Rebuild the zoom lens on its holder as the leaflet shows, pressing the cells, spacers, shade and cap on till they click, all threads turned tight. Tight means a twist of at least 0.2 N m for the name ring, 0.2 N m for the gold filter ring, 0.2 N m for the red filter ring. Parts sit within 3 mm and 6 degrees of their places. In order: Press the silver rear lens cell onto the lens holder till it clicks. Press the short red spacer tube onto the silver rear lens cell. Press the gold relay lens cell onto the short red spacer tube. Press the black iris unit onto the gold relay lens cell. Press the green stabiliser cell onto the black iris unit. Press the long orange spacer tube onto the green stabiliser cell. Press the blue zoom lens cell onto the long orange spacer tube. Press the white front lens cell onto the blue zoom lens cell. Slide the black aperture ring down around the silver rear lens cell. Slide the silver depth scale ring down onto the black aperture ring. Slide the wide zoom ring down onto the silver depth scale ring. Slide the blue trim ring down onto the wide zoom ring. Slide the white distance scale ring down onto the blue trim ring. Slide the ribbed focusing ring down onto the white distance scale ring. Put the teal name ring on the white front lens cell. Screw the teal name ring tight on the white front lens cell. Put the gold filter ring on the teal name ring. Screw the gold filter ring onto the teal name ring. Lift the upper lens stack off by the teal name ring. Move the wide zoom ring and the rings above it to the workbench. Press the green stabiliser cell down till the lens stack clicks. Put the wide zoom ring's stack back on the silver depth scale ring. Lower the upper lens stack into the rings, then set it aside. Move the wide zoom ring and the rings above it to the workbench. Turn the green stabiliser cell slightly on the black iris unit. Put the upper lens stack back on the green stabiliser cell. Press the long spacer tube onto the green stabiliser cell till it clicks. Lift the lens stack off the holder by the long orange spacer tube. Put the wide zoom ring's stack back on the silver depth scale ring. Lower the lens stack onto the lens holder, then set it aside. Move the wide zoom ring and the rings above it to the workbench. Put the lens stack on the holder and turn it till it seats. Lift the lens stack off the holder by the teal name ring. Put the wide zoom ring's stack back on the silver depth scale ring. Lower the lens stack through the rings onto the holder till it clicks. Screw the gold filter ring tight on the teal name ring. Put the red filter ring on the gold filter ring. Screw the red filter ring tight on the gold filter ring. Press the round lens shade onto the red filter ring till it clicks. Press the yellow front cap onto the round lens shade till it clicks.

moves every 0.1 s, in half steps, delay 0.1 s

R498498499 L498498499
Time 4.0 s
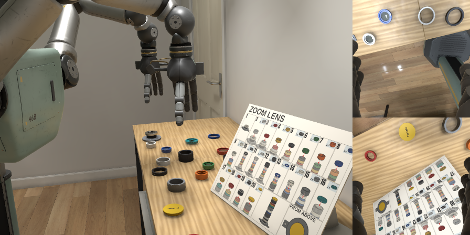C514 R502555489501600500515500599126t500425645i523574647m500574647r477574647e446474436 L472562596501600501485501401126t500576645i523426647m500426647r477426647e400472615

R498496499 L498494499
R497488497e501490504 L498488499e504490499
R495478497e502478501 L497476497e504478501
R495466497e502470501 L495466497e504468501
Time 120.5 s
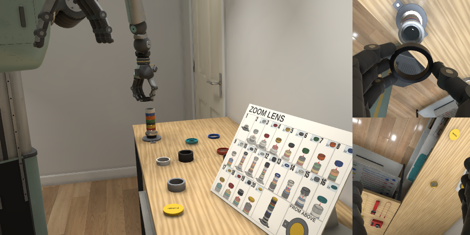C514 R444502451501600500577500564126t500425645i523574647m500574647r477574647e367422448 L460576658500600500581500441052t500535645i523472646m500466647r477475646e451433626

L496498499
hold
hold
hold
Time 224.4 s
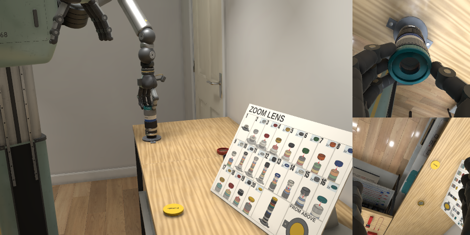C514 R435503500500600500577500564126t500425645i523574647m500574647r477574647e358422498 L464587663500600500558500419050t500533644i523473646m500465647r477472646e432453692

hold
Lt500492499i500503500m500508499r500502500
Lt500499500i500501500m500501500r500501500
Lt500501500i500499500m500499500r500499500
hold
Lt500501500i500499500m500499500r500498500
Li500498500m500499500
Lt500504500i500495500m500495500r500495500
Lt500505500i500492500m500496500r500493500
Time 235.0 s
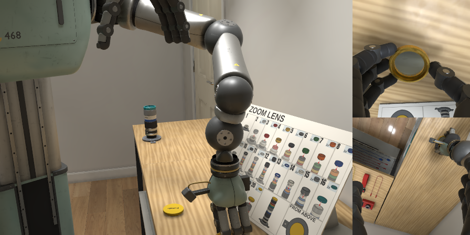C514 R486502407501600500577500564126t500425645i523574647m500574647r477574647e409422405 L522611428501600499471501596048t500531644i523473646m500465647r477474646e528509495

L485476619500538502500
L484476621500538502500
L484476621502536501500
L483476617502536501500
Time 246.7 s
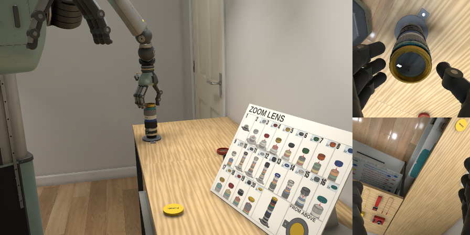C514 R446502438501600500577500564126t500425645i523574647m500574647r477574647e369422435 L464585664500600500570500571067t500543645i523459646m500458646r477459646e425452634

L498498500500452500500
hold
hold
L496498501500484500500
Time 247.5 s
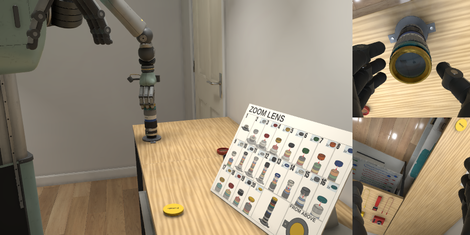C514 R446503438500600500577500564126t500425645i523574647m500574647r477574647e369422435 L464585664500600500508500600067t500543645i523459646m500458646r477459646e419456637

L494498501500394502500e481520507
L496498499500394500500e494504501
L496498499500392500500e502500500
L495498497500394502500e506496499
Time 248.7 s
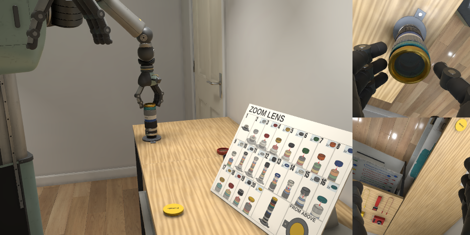C514 R446503438501600500577500564126t500425645i523574647m500574647r477574647e369423435 L463584664499600500418499443061t500539644i523461646m500461646r477461646e415459638

hold
L494498501t500498500i500502500m500502500r500502500
L494496501500502500500t500494500i500505500m500505500r500505500
L494496501500504500500t500491500i500509500m500509500r500509500
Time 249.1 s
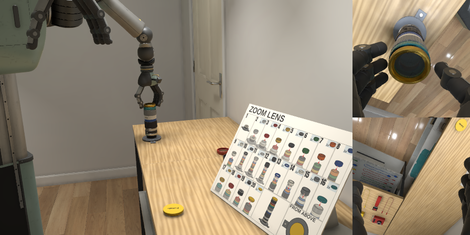C514 R446503438501600500577500564126t500425645i523574647m500574647r477574647e369423435 L463584664500600500420500440061t500540645i523462646m500461646r477462646e414459638

Lt500489500i500511500m500511500r500511500
L496498501500504500500t500499500i500499500m500500501r500499500
L496498499500506500500t500498499i500498500m500501500r500499500
L496498499500514500500t500493498i500500499m500505499r500500499
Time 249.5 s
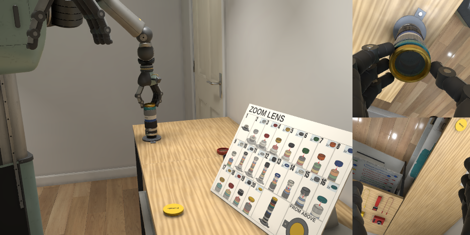C514 R446503438501600500577500564126t500425645i523574647m500574647r477574647e369423435 L463584664500600500419499442050t500533645i523470646m500465647r477470646e414459638

L496498501500528498500t500487497i500505499m500508498r500505499
L498500500500560498500
L499500502500590498500t500487497i500508499m500513498r500507499
L499498502500604500500m500514498
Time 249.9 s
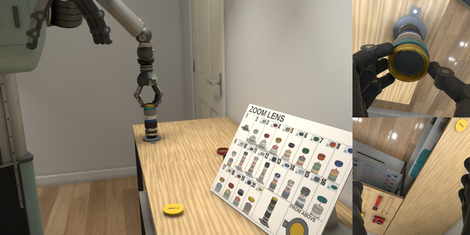C514 R446502438501600500577500564126t500425645i523574647m500574647r477574647e369423435 L463584664500600500404500473048t500530644i523469646m500464647r477472646e416457637

L500498502500606498500m500515498r500505500
L498500500500606498500t500487497
L498498500500606498500
L498498500500606498500
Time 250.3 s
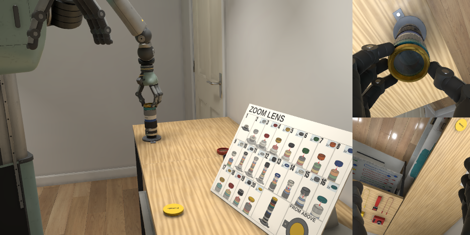C514 R446503438500600500577500564126t500425645i523574647m500574647r477574647e369423435 L463584665500600500414500551048t500530644i523470646m500464647r477475646e425451634

L498498500500606498500
L498498499500606500500
L498498500500606500500
L500498500500606498500
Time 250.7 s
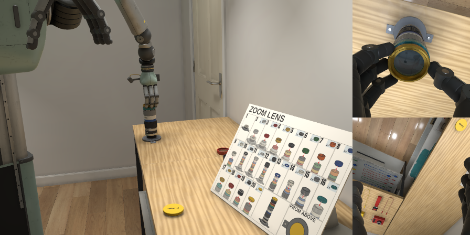C514 R446503438501600500577500564126t500425645i523574647m500574647r477574647e369423435 L464584665499600500478500597047t500530644i523470646m500465647r477476646e435448630

L500498498500606498500
L500498498500606498500
L498496499498606500500
L498496499500606500500
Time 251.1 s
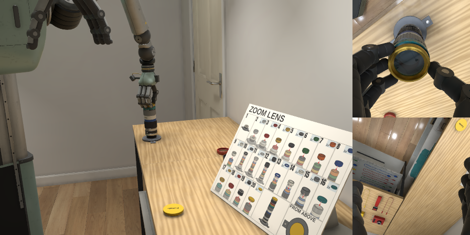C514 R446503438501600500577500564126t500425645i523574647m500574647r477574647e369422435 L464585664500600500555500583047t500530644i523471646m500465647r477476646e445446626

L496498499500606500500
L495498497498606499500
L496498499500604498500
L496498499500606498500
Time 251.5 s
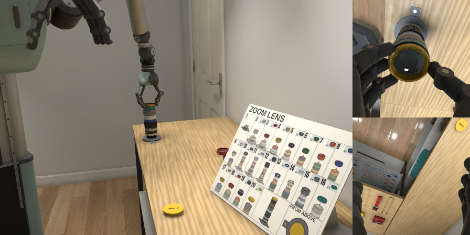C514 R446503438501600500577500564126t500425645i523574647m500574647r477574647e369422435 L464584664500600500598500518047t500530644i523471646m500465647r477476646e454447621

L498498499500606500500
L496498499500608500500
L496498499500608500500
L496498499500604500500
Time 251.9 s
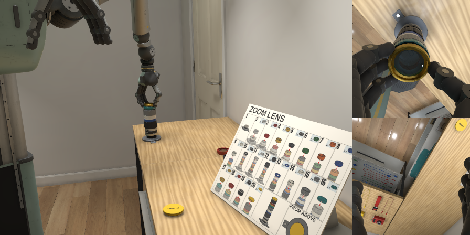C514 R446503438501600500577500564126t500425645i523574647m500574647r477574647e369422435 L464585663500600500580500440047t500530644i523471646m500465647r477476646e463450616

L494498499500598498500e520516489
L494498501500562498500
hold
L499498502500502500500
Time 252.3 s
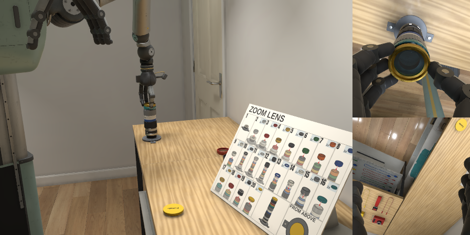C514 R446503438501600500577500564126t500425645i523574647m500574647r477574647e369422435 L463585663500600500535500406047t500530644i523471646m500465647r477476646e467453614

hold
hold
L498500499
L498502499
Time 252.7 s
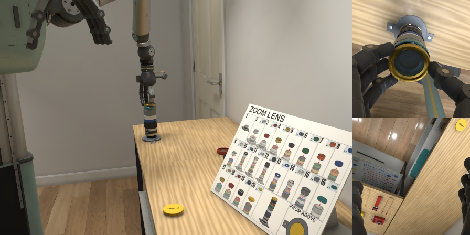C514 R446503438501600500577500564126t500425645i523574647m500574647r477574647e369422435 L464585663500600500535500406047t500530644i523471646m500465647r477476646e467453614

L496502499
hold
hold
L498502500
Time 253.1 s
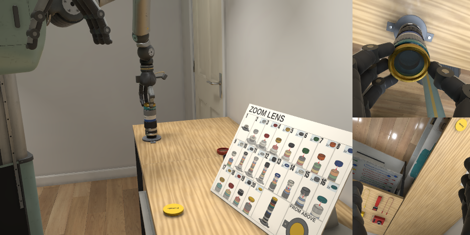C514 R446503438501600500577500564126t500425645i523574647m500574647r477574647e369422435 L463585663500600500536500407047t500530644i523471646m500465647r477476646e467454614

hold
hold
L498502499
L495504497
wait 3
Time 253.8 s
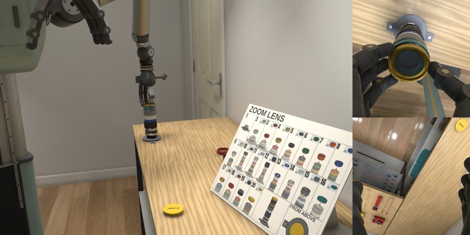C514 R446503438501600500577500564126t500425645i523574647m500574647r477574647e369422435 L463585662500600500536500407047t500530644i523471646m500465647r477476646e467454614

L498498500
hold
hold
hold
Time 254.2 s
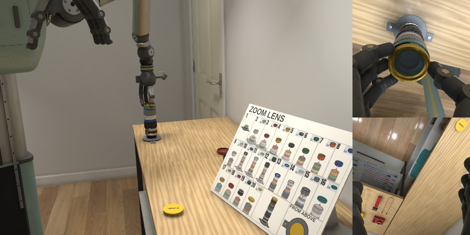C514 R446503438500600500577500564126t500425645i523574647m500574647r477574647e369423435 L463585663500600500536500407047t500530644i523471646m500465647r477476646e467453614

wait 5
Lt500494499i500503500m500507499
L496502499t500501500i500501500m500501500r500501500
Li500499500m500499500r500499500
L498502499
Lt500501500i500499500m500499500r500498500
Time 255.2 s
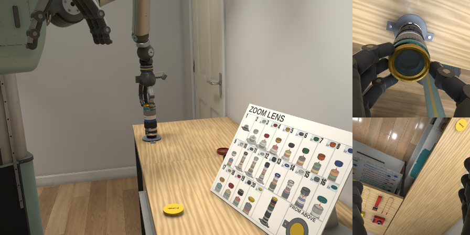C514 R446503438501600500577500564126t500425645i523574647m500574647r477574647e369422435 L463585662500600500536500407050t500532644i523470646m500464647r477476646e467453614

Li500499500m500499500r500498500
Lt500505500i500495500m500495500r500494500
Lt500509500i500490500m500492499r500485500
hold
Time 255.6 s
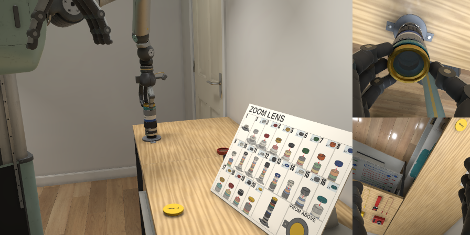C514 R446503438501600500577500564126t500425645i523574647m500574647r477574647e369423435 L463585662500600500536500407053t500532644i523469646m500462647r477474646e467454614

Li500495500m500497499r500491500
Lt500502500i500500501m500502500r500498500
L497496503m500504500
L497494505t500498500m500502500r500502500
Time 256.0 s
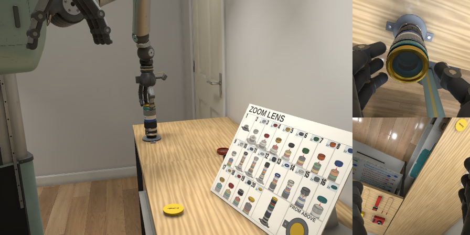C514 R446503438501600500577500564126t500425645i523574647m500574647r477574647e369422435 L463585662500600500536500407067t500540644i523460646m500456646r477461646e467454614

Lt500495501i500505500m500504500r500505501
L499498502t500491501i500508500m500507501r500508501
Lt500489500i500510499m500510500r500510500
Lt500494500i500510500m500511500r500510500
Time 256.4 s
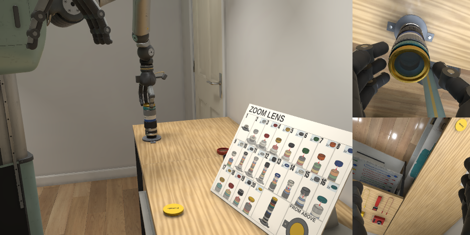C514 R446503438501600500577500564126t500425645i523574647m500574647r477574647e369422435 L463585663500600500536500407061t500538645i523463647m500459646r477463646e467454614

Lt500498500i500505500m500507500r500505500
Li500501500m500501500r500501500
Lt500490498i500502499m500504499r500502499
Lt500482495i500507498m500508498r500506498
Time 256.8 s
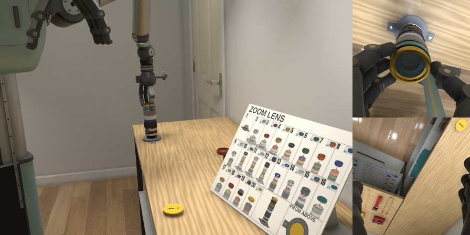C514 R446503438501600500577500564126t500425645i523574647m500574647r477574647e369422435 L463585663500600500536500407050t500533645i523472647m500465647r477473647e467454614

Lt500476492i500510497m500513497r500510497
Lt500478493r500509498
Li500511497m500515497r500510498
hold
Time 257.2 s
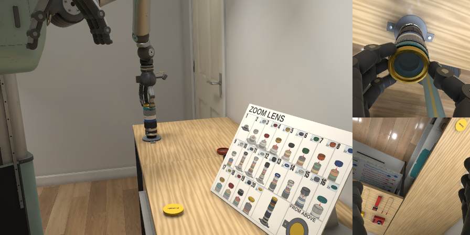C514 R446503438500600500577500564126t500425645i523574647m500574647r477574647e369422435 L463585663500600500536500407048t500530644i523473646m500464647r477474646e467454614

hold
L496492501500500498500
L496490501499500494500
L496492501
hold
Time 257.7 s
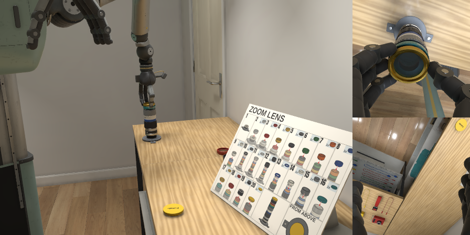C514 R446503438500600500577500564126t500425645i523574647m500574647r477574647e369422435 L463584663502600500536499407048t500530644i523473646m500464647r477474646e467453614

hold
hold
L498496499505500503500
L498496499507500504500
hold
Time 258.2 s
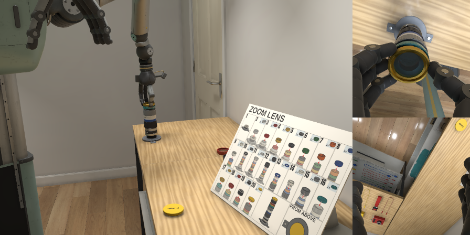C514 R446502438501600500577500564126t500425645i523574647m500574647r477574647e369422435 L463584663501600501536500407047t500530644i523473646m500464647r477474646e467453613

hold
hold
L497498503499500504500
L497496503496500507500
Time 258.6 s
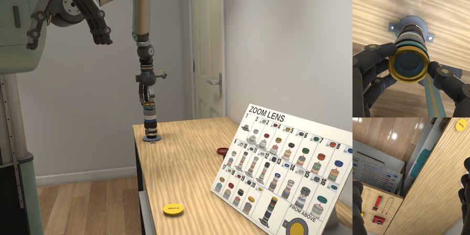C514 R446503438500600500577500564126t500425645i523574647m500574647r477574647e369422435 L463584663500600502536502407047t500530644i523473646m500464647r477474646e467452613

hold
hold
hold
hold
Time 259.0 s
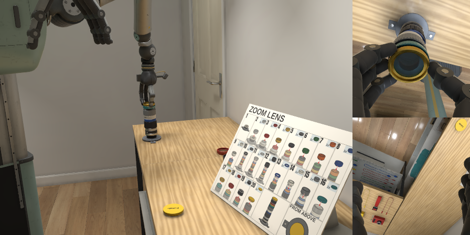C514 R446503438500600500577500564126t500425645i523574647m500574647r477574647e369422435 L463584663497600500535501407047t500530644i523473646m500464647r477474646e468453613

L496498499497500497500
L496498499493500496500
hold
hold
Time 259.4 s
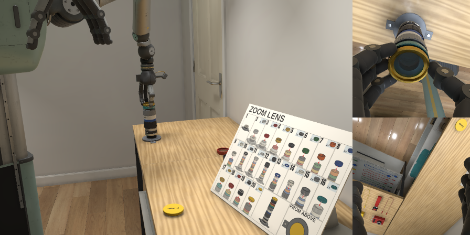C514 R446503438501600500577500564126t500425645i523574647m500574647r477574647e369422435 L463584663499600497535498407047t500530644i523473646m500464647r477474646e467454614

L498496500
hold
hold
L496496501501500498500
L498498500503500495500
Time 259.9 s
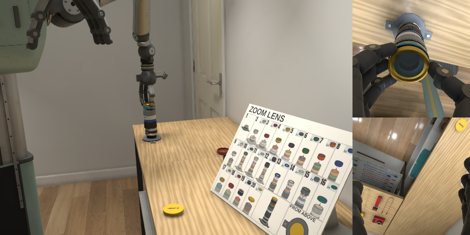C514 R446503438500600500577500564126t500425645i523574647m500574647r477574647e369423435 L463584663499600497535498407047t500530644i523473646m500464647r477474646e467454614

hold
L498500499502500500500
L498502499
L498502500
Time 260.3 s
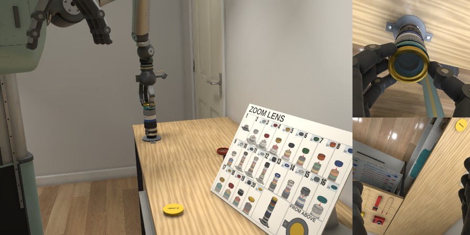C514 R446502438501600500577500564126t500425645i523574647m500574647r477574647e369422435 L463584663501600499535499406047t500530644i523473646m500464647r477474646e467453614

L498504500
L496504501502500501500
L496508501
L498510500502500501500
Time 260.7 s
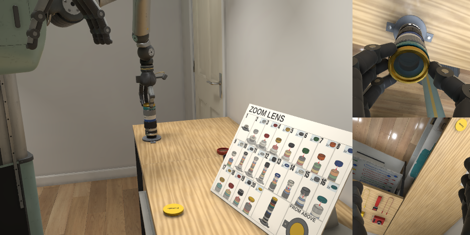C514 R446503438501600500577500564126t500425645i523574647m500574647r477574647e369422435 L463585663500600499535499406047t500530644i523473646m500464647r477474646e468454614

hold
Li500509498
hold
hold
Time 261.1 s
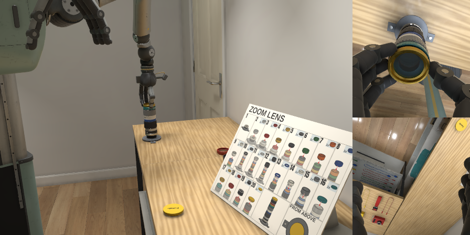C514 R446503438501600500577500564126t500425645i523574647m500574647r477574647e369422435 L463585663499600501535501406047t500530644i523473646m500465646r477474646e468454613

L498510499
L498512499
L498512499500500500500
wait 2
L499514496500500500500
hold
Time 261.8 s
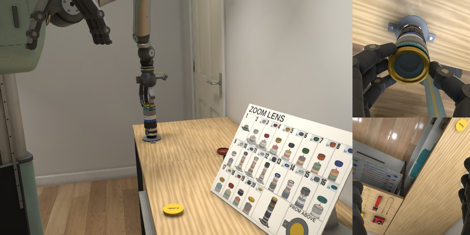C514 R446503438501600500577500564126t500425645i523574647m500574647r477574647e369423436 L463586663499600502535502406047t500530644i523473646m500465646r477475646e468454613

L497514497
hold
hold
L499516496
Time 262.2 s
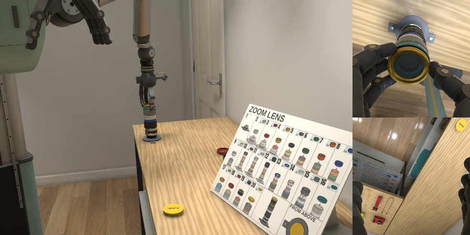C514 R446503438501600500577500564126t500425645i523574647m500574647r477574647e369423436 L463586663499600502535502406047t500530644i523473646m500465646r477475646e468454613

L499518496
hold
hold
L499516496500500500500
L499518496
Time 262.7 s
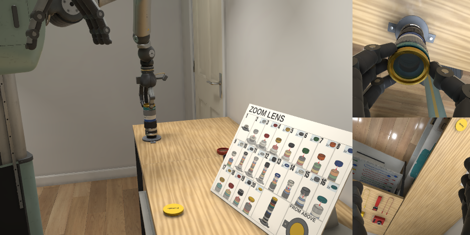C514 R446503437501600500577500564126t500425645i523574647m500574647r477574647e369423436 L463586663499600502535502407047t500529644i523473646m500465646r477475646e468455613

hold
hold
L499514496496500499500
L497510497494500499500
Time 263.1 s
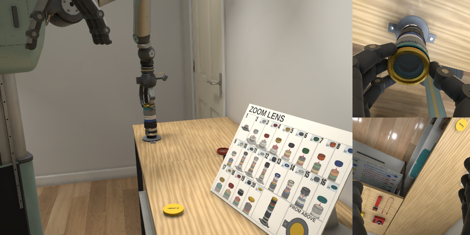C514 R446503437501600500577500564126t500425645i523574647m500574647r477574647e369423436 L463586663499600503535503407047t500529644i523473646m500464646r477474646e468455613

L499506496
L499504496
L499504494
hold
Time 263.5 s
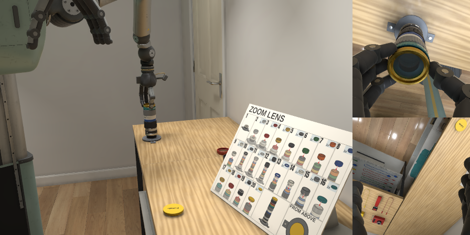C514 R446502438501600500577500564126t500425645i523574647m500574647r477574647e369423436 L463586663499600501536501407047t500529644i523473646m500464646r477474646e468455613

hold
L497504497
L498498500500500500500
hold
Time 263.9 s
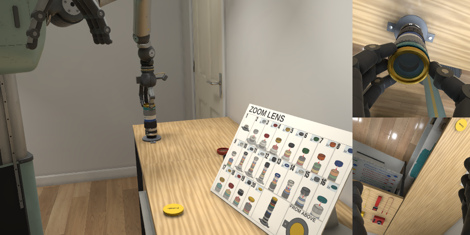C514 R446502438501600500577500564126t500425645i523574647m500574647r477574647e369422436 L463586663499600501535501407047t500529644i523473646m500464646r477474646e468454613

hold
hold
Lt500482494i500508498m500512498r500508498
L498502499t500492498i500504499m500505499r500503499
L497502497498500499500t500501500i500499500m500499500r500499500
